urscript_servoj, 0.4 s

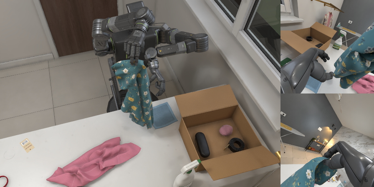R joints 155 3 -108 48 -109 93 -120, 561 -139 595, 50 -35 -79, 65 -45 61, 0, tips 14 37 125, 24 50 126, 7 51 127, -10 43 56, -22 42 51. L joints 122 23 -93 121 55 -90 162, 491 -14 246, 54 -57 -62, -72 -70 2, 45, tips 15 -17 124, 24 -77 125, 6 -77 125, -10 -40 66, -21 -39 59. Torso joints 228. Camera 1321 -344 1401, -58 18 -80, 29 96 0
servoj([2.7111, 0.0594, -1.8934, 0.8391, -1.9025, 1.6230, -2.0941]) # right
rq_move(255) # right
set_thumb([0.014, 0.037, 0.125]) # right
set_index([0.024, 0.050, 0.126]) # right
set_middle([0.007, 0.051, 0.127]) # right
set_ring([-0.010, 0.043, 0.056]) # right
set_little([-0.022, 0.042, 0.051]) # right
servoj([2.1360, 0.3976, -1.6242, 2.1114, 0.9651, -1.5774, 2.8344]) # left
rq_move(135) # left
set_thumb([0.015, -0.017, 0.124]) # left
set_index([0.024, -0.077, 0.125]) # left
set_middle([0.006, -0.077, 0.125]) # left
set_ring([-0.010, -0.040, 0.066]) # left
set_little([-0.021, -0.039, 0.059]) # left
set_torso([0.228])

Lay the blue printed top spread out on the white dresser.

servoj([2.7119, 0.0582, -1.8928, 0.8373, -1.9024, 1.6230, -2.0948]) # right
set_thumb([0.022, 0.084, 0.098]) # right
set_index([0.017, 0.028, 0.113]) # right
set_middle([0.003, 0.027, 0.111]) # right
set_little([-0.021, 0.041, 0.051]) # right
servoj([2.1444, 0.0833, -1.6256, 1.8974, 1.1213, -1.8352, 3.0055]) # left
rq_move(154) # left
set_thumb([0.015, -0.018, 0.124]) # left
set_index([0.024, -0.075, 0.125]) # left
set_middle([0.006, -0.075, 0.125]) # left
set_ring([-0.010, -0.040, 0.067]) # left
set_little([-0.020, -0.039, 0.059]) # left
